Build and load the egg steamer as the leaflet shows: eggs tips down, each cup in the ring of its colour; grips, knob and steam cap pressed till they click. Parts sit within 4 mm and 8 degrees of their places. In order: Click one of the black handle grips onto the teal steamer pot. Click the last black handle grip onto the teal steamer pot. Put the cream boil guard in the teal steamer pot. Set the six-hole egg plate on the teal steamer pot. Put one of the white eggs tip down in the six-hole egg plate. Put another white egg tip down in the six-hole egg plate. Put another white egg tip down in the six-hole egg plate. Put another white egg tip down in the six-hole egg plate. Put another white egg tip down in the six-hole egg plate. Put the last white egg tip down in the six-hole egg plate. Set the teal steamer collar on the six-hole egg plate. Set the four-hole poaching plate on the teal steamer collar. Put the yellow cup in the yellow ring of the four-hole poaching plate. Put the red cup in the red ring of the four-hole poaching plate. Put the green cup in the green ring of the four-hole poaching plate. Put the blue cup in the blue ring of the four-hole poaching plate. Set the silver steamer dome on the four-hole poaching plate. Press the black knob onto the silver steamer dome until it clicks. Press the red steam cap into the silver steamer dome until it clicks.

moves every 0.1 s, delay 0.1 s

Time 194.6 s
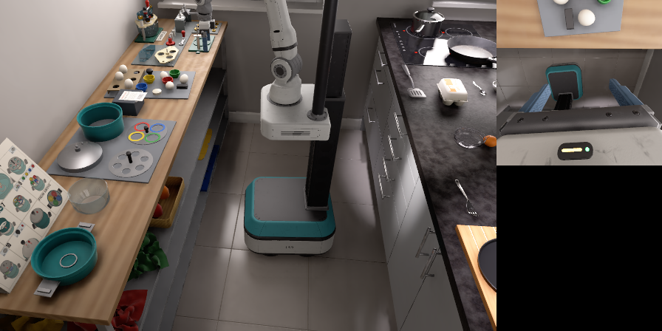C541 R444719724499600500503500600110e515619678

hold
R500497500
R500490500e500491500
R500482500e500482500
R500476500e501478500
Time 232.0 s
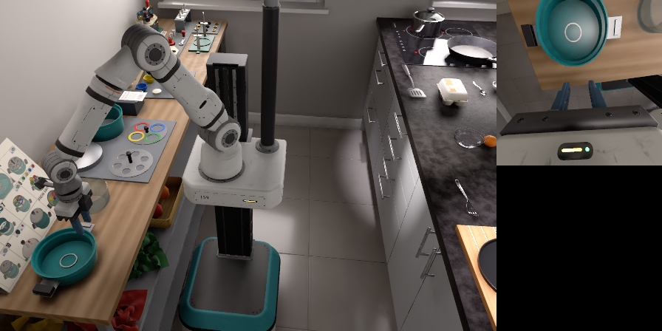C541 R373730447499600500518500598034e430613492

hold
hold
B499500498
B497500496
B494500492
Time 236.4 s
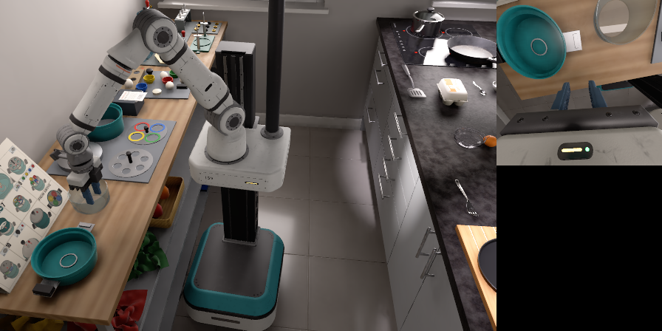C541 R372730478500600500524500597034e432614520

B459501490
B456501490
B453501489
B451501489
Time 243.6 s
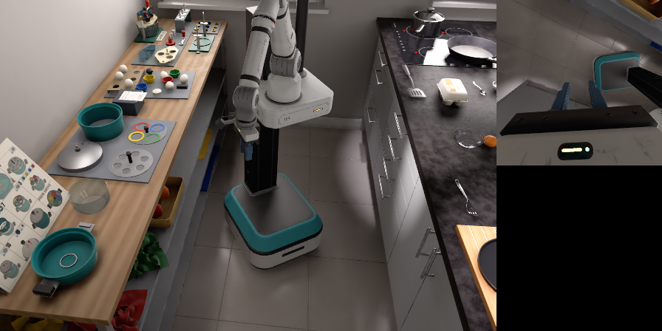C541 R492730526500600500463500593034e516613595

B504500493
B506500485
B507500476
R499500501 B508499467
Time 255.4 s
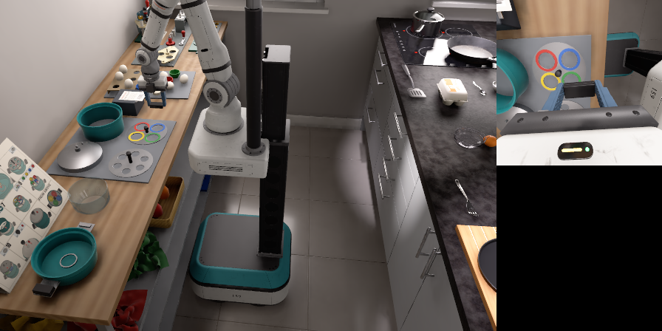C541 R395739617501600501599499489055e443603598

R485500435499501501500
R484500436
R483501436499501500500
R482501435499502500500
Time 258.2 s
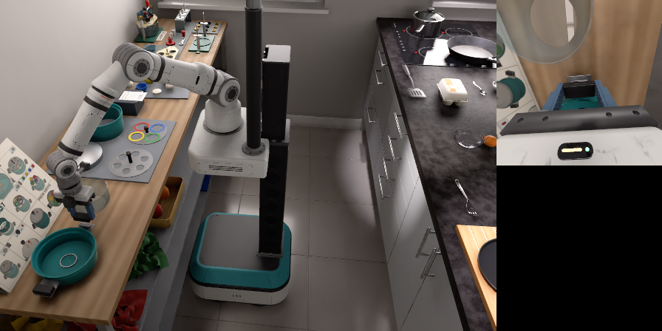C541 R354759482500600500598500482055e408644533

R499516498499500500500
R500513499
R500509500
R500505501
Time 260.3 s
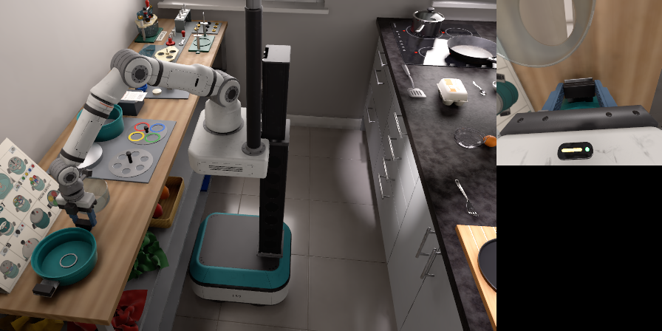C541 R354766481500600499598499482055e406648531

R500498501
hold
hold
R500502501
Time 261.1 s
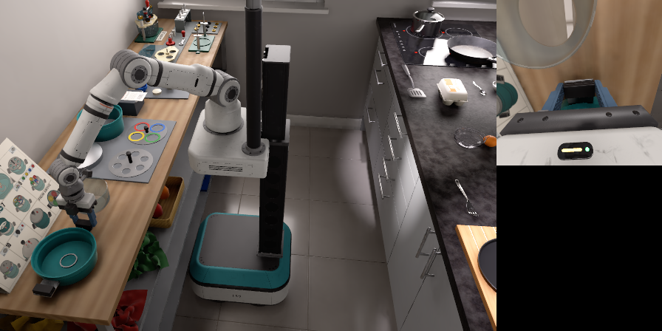C541 R354767482500600499598499482055e406648531

R501502500
hold
hold
R500506500
R500510499
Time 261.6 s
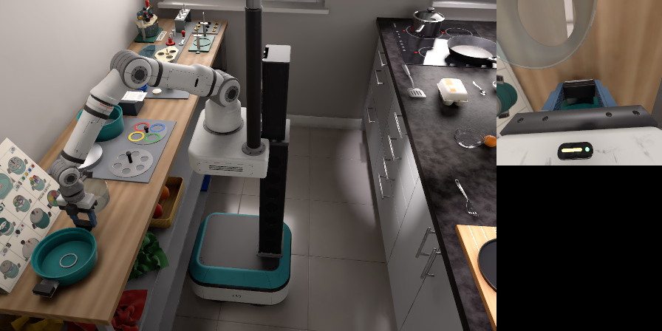C541 R354767482500600499598500482055e406649531

R500515499
R500519498
R501519498
R501518498
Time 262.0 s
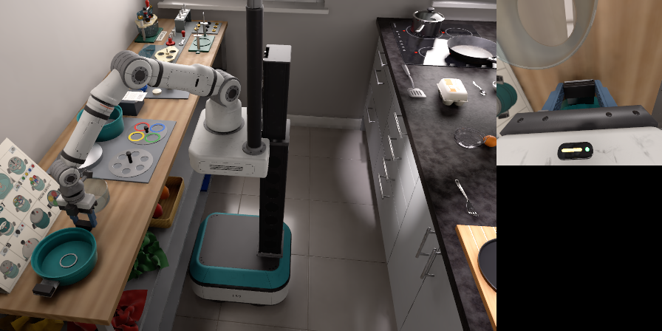C541 R354767482500600499598500482055e406650531

R501513499
R501507500
R501503500
R501500501
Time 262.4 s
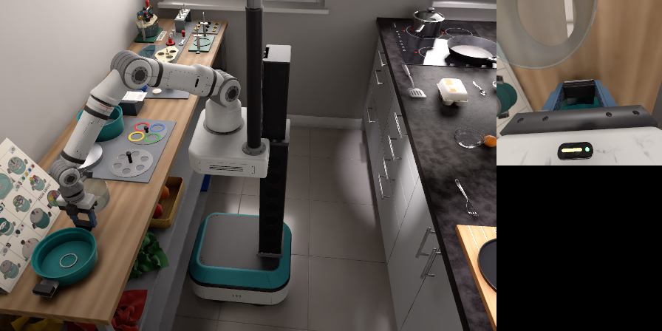C541 R354767482500600499598500482055e406649531

R501499501
hold
hold
R500499500
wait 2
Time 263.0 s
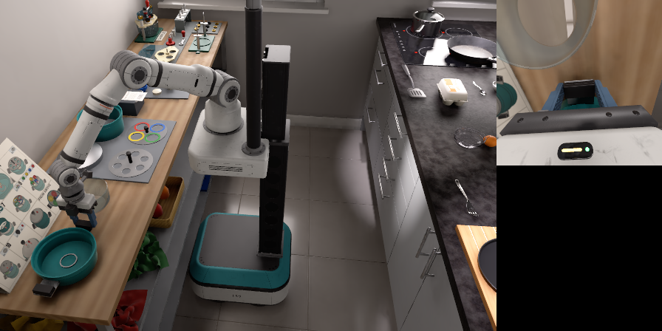C541 R354767482500600499598500482055e406649531

hold
R500499500500500500510
R500499500500500500509
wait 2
R501496501
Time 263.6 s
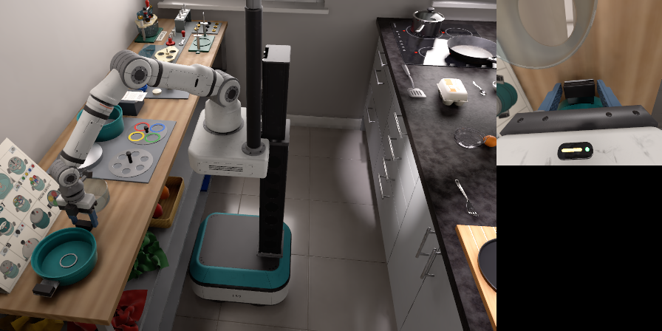C541 R354767482500600499598500482064e406649531

R501485501
R501472505
R502459515
R503454529
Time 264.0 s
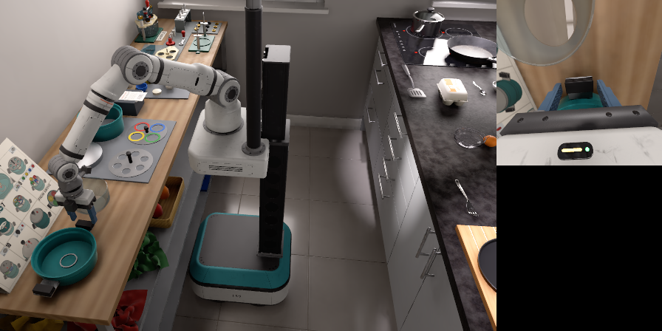C541 R354759483500600499598500482064e409641535

R505458544500499500500
R507467554
R507475560
R507481563501499499500
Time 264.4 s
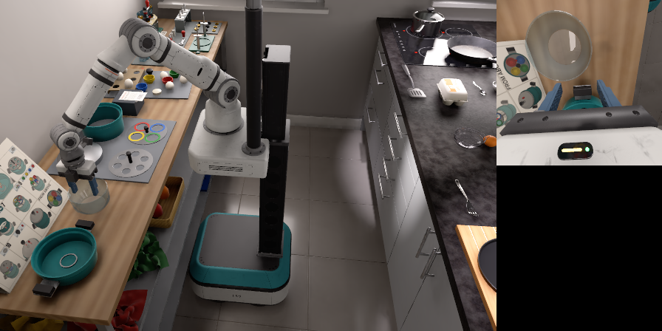C541 R356743500500600498598500482064e414628547

R508486565501498499500
R508490565
R508492566501499500500
R507494566501498500500
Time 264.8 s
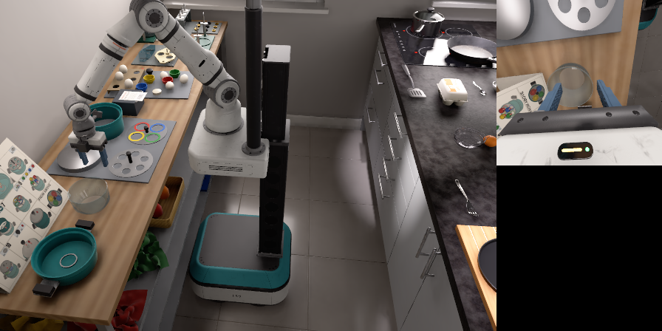C541 R359736531500600498599500484064e422615567

R507496566
R507498566
R507499566501499500500
R507499566501498500500
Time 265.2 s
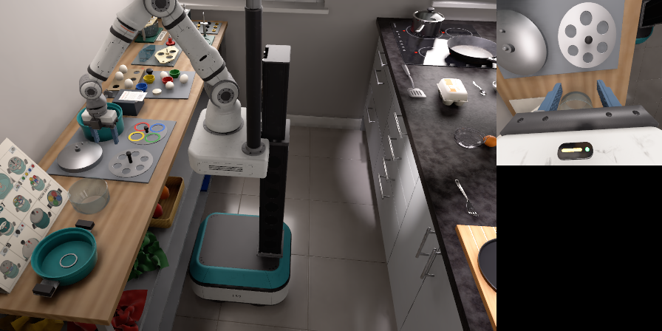C541 R362734557500600499599500486064e426611577

R508500566
R507502566500498500500
R507503566
R507504567501498499500
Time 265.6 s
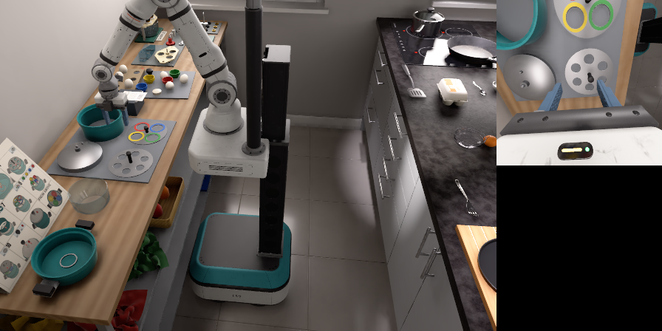C541 R365734585500600498599500488064e429608588

R506504566
R506505566501499500500
R506506567501499500500
R507507567501498500500
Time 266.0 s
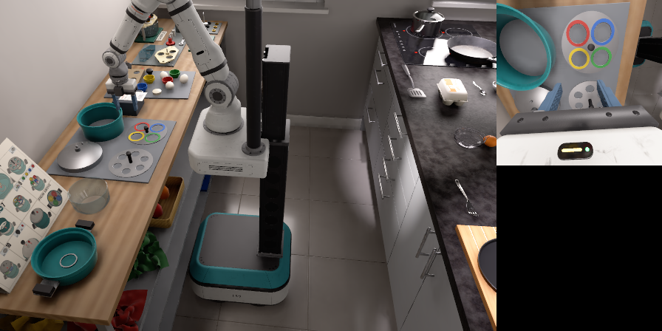C541 R368736614500600499600500490064e429609600

R507508566
R506508566501499500500
R506510567501498500500
R506511567
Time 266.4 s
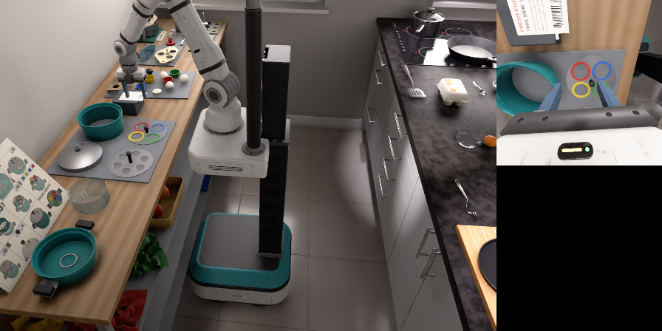C541 R372739646500600499600500493064e426613617

R506513566501499500500
R506514566501499500500
R506516566
R506519565501499500500
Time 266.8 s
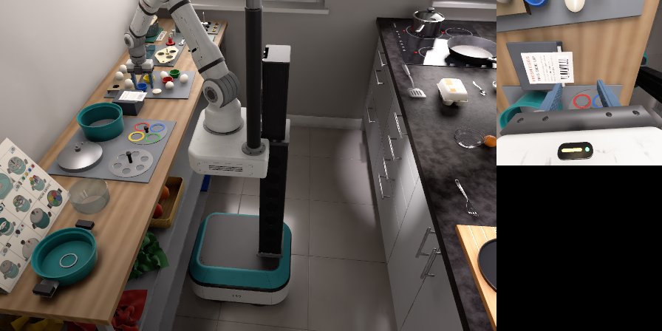C541 R374745675500600499600500495064e423622633

R506524563
R506529557500499500500
R505533547
R503534534501499500500
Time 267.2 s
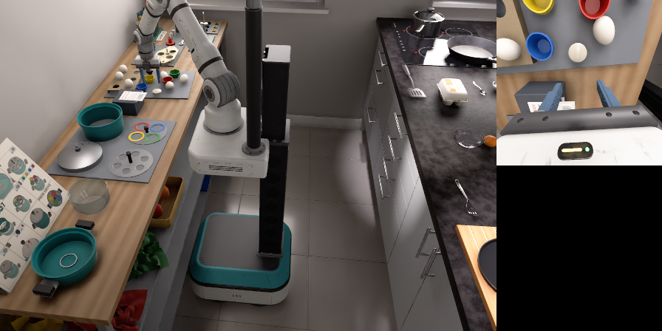C541 R377754698500600499600500496064e422632646

R501530518
R499521507
R499510502
R500503500
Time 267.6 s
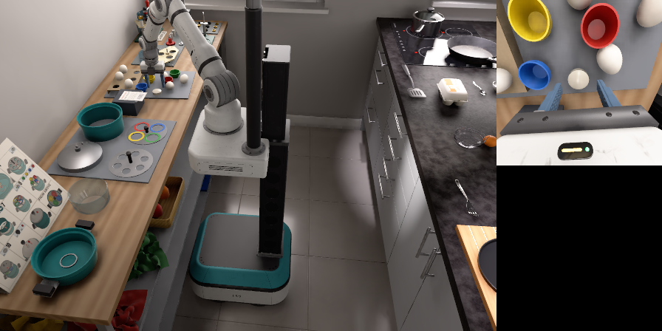C541 R378766707500600500600500497064e419642655

hold
hold
R499506500500500500490
R499512500
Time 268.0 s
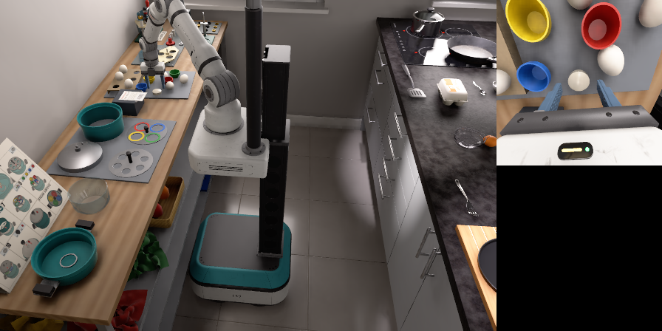C541 R378767707500600500600500497064e419643655

R499514500
R500512500
R500507500
R500502500
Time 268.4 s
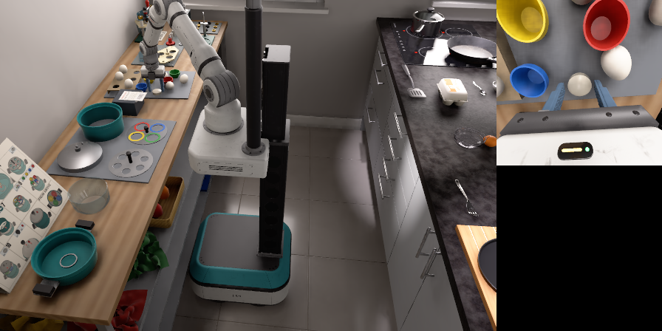C541 R377772707500600500600500497054e417646657

hold
hold
R500500500500500500460
R500500500500500500460
R501499500500500500460
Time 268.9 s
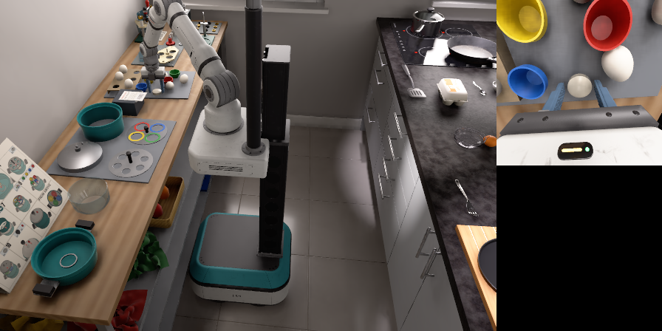C541 R377773707500600500600500497054e417647657

R501499500500500500460
R500500500500500500460
R500500500500500500490
R500500500500500500490
R500500500500500500490
hold
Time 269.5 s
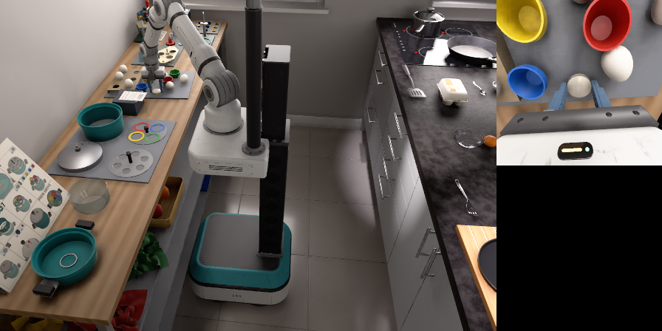C541 R378773707500600500600500497044e417647657

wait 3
R500488499
R500475498
R499460491
R498451481
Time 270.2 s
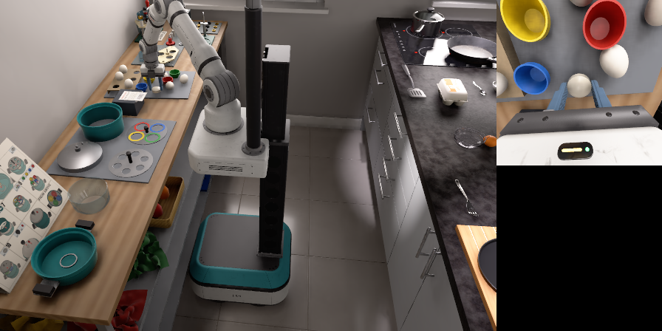C541 R378766707500600500600500497044e419640653

R496451466500499500500
R495456454
R493465445
R493473440499499500500
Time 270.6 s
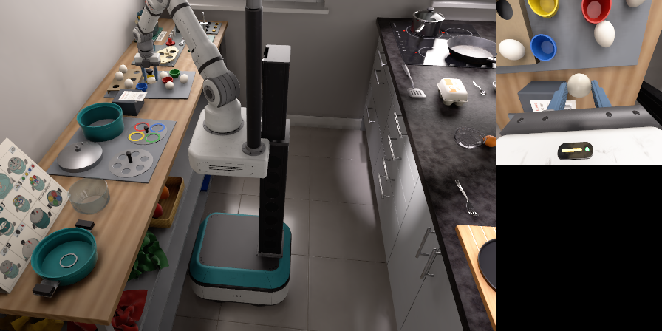C541 R376747693500600501600500498044e423627641

R493480438499498500500
R493485436
R492489435500499500500
R492491434500498500500
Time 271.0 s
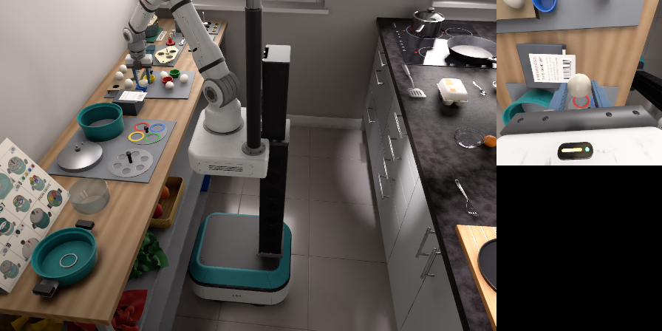C541 R373738667500600500600500499044e427616624

R492494434
R492496434499499500500
R492498434499499500500
R492499434499498500500
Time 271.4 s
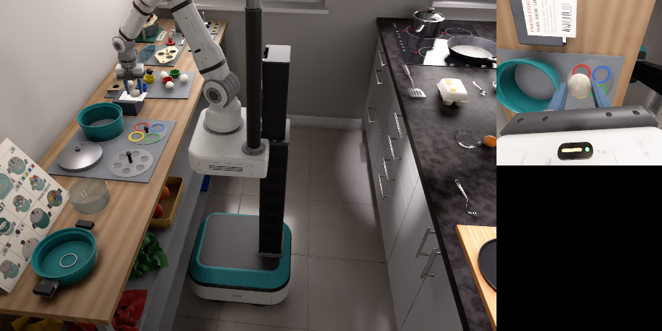C541 R369735634500600501600500502044e429609606

R492500434
R491501434500498500500
R491502434
R492503434499498500500
